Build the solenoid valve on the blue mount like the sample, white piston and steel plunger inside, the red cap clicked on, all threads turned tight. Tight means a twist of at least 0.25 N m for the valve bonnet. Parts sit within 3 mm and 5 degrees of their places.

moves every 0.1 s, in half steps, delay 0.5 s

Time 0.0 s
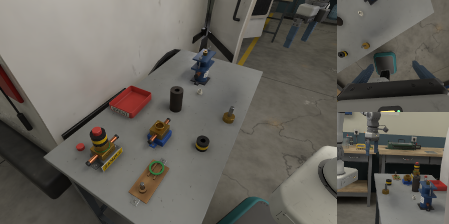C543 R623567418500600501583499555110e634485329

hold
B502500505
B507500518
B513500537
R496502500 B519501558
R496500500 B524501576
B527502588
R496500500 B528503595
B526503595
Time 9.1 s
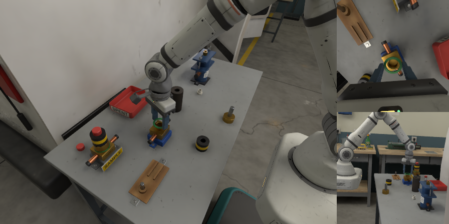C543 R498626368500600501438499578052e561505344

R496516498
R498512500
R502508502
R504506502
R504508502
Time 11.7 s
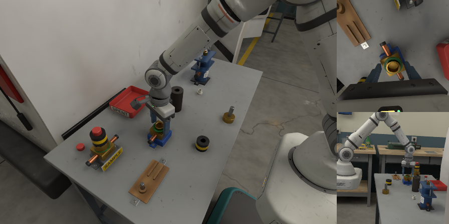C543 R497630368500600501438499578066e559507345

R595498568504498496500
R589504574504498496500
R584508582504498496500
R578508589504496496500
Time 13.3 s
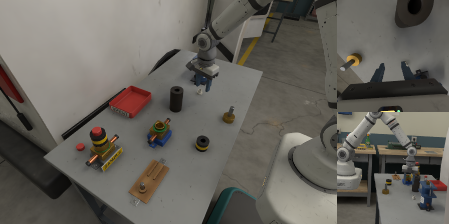C543 R547626431508599508433500574047e582505372

R498514502504498498500
R500508500
hold
hold
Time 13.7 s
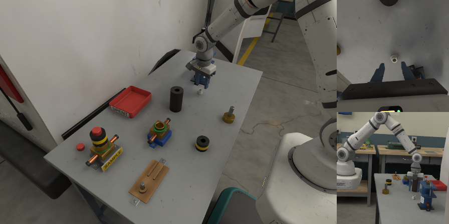C543 R548634443511599510432500573047e579513382

hold
R498512498500500500489
R498524498
R498526498
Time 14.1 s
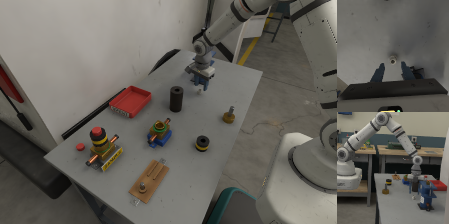C543 R548637444512599512431499572047e578514382

R500518500
hold
R500504500
hold
R500500498500500500478
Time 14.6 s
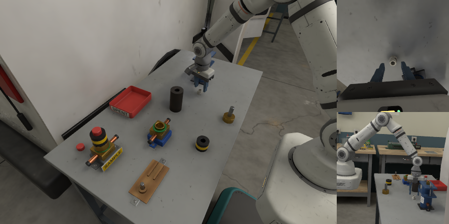C543 R548640444512599512431499572038e577516384

R500498500
hold
hold
hold
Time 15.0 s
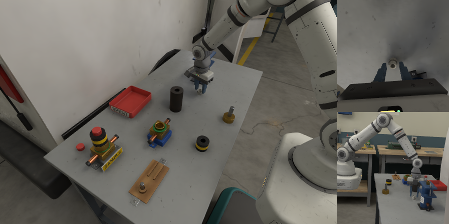C543 R548642444512599512431499573036e577517384

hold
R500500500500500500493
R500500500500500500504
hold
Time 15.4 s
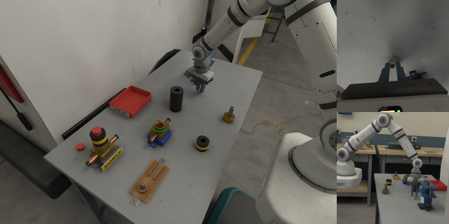C543 R548642444512599512431499573018e577517384

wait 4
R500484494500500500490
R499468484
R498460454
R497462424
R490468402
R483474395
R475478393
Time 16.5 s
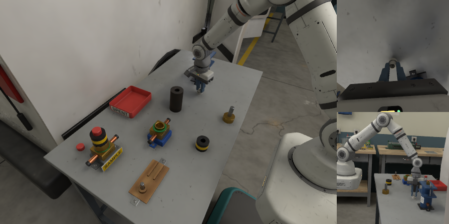C543 R548638441512599512431499573018e578515382

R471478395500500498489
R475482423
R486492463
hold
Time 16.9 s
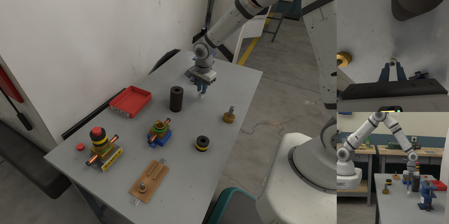C543 R546632424512599513431499572011e578505370

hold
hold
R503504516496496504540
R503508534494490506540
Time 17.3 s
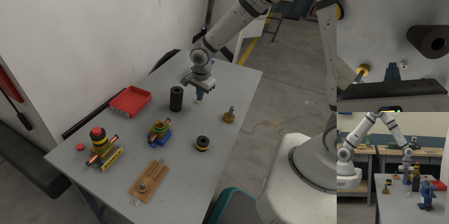C543 R541629409512598513431499572000e577501361

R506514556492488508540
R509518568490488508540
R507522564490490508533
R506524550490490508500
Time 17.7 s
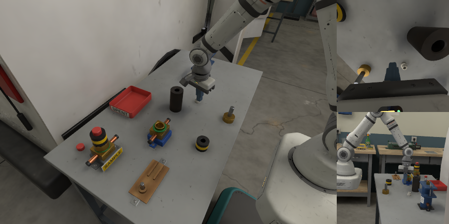C543 R541629410511599512430499572000e578501362

R503520528492488508500
R501516512492488508500
R498510504494492504500
R498506500496496502500
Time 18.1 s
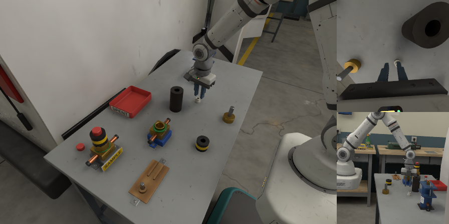C543 R542633422505600506425500566031e579506371

hold
R502502498
hold
hold
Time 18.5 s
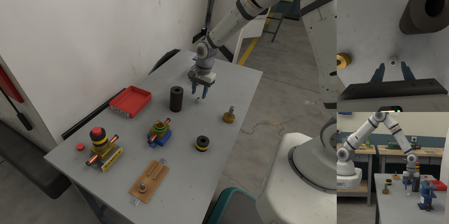C543 R543636426500600501420499560046e579509376

R502512502500500500489
R504524502
R502528502
R500520500
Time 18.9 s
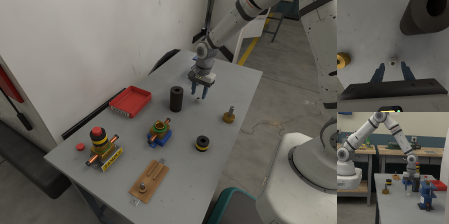C543 R543637426499600500420499560046e579509376

hold
hold
hold
R502500500500500500478
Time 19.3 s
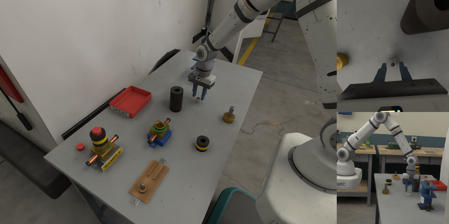C543 R543641426500600500420500560035e578511378

hold
hold
hold
hold
hold
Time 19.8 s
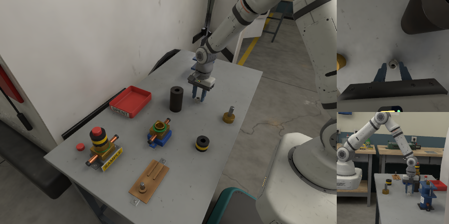C543 R543642426500600500420500560031e578512379

R500500500500500500492
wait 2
R498482496
R493466486
R482456457
R471458429
R458464410
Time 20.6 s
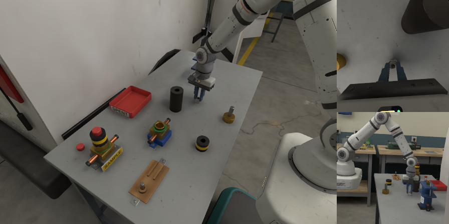C543 R543642426500600500420500560019e578512379

R452468404500500500500
R446472404
R442472406
R438472411
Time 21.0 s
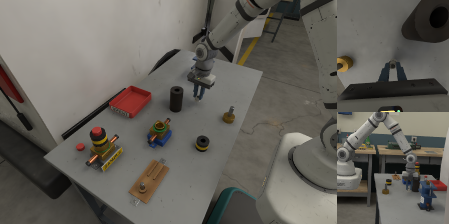C543 R539634416500600500420499560019e578506371

R434472413
R428470417
R424472419
R423474425
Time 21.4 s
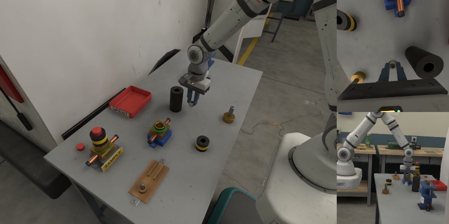C543 R529628399500600501420499560019e576501359

R425476433
R434484445
R446494458500500500500
R465502474
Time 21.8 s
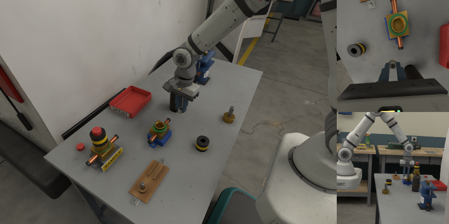C543 R514623382500600501420499560019e572499349

R479508485
R492508494
R496506498
hold
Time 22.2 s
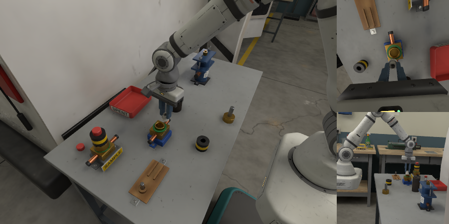C543 R500619370500600501420499560019e566501344

R500502500
hold
hold
R502508500
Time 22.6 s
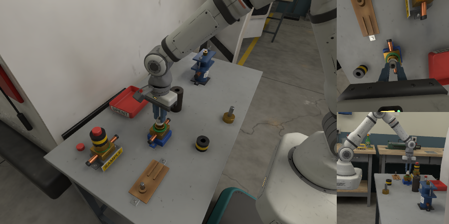C543 R497621368500600500420499560019e564503343

R502518500
R502524500
R502524500
R500522500
R500522500
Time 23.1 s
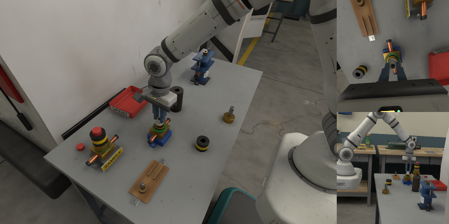C543 R497621368500600501420499560019e563503343

R500522500
R502520500
R502522500
R502516500
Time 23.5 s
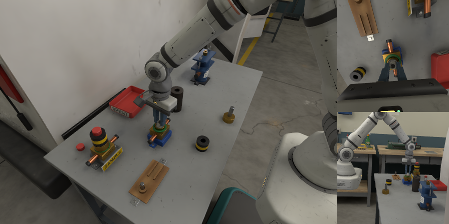C543 R497627368500600501420499560019e561505344

R500510500
R500502500
hold
R500500500
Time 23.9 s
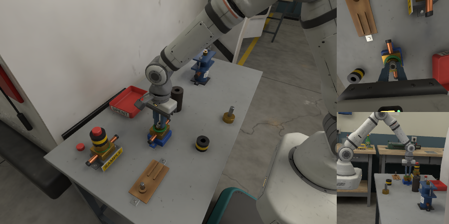C543 R497628368499600500420499560019e560506345

hold
hold
R502500500500500500514
hold
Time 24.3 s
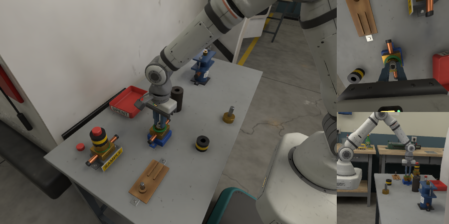C543 R497628368499600501420499560019e560506344

hold
hold
hold
hold
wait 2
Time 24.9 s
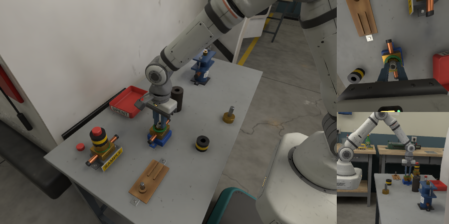C543 R498628368499600500420499560031e560506344

R498484494500500500505
R495468484
R488470450
R482488415
R477504393
R477510387
R479512387
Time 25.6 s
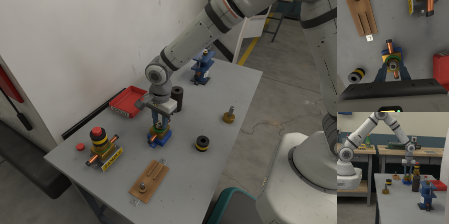C543 R497625367499600500420499560035e561504343

R477512387
R477514391
R479514397
R484516413
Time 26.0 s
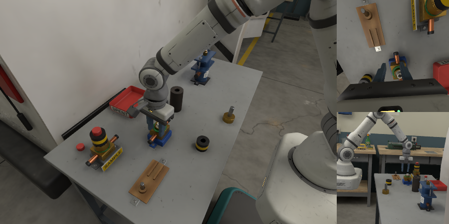C543 R493624350499600501420499560038e560504334

R487518433
R492518458
R495518476
R498512490
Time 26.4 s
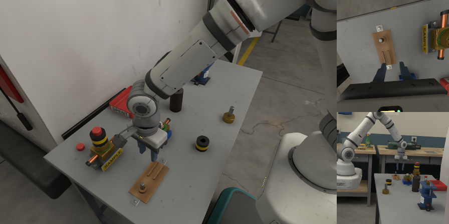C543 R488627327500600501420499560038e556506323

R498508496
hold
hold
hold
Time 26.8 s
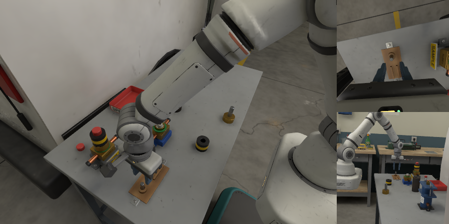C543 R486631315500600500420499560038e553509318

R500510500
R500522498500500500489
R500530498
R500528498
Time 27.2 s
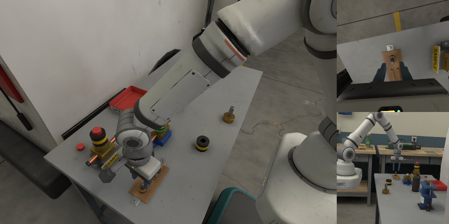C543 R485632314499600500420499560038e552509318

R500522498
R500516500
hold
hold
hold
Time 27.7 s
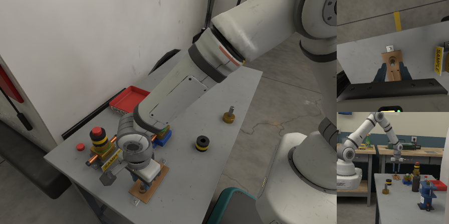C543 R485636314499600500420499560027e549512318

R500500500500500500481
hold
hold
hold
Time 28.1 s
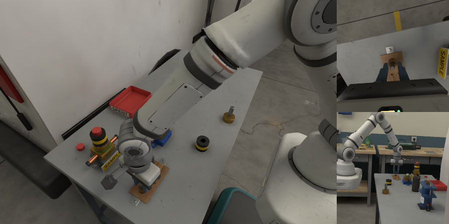C543 R485639314499600500420499560027e548513318

hold
hold
hold
R500498498500500500495
hold
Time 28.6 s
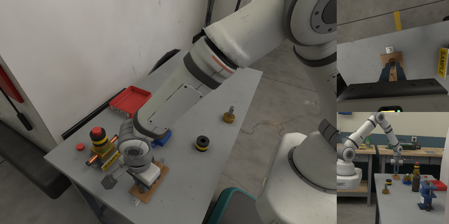C543 R485639314499600500420499560012e548513318

hold
R500500500
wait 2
R500484500
R500468504
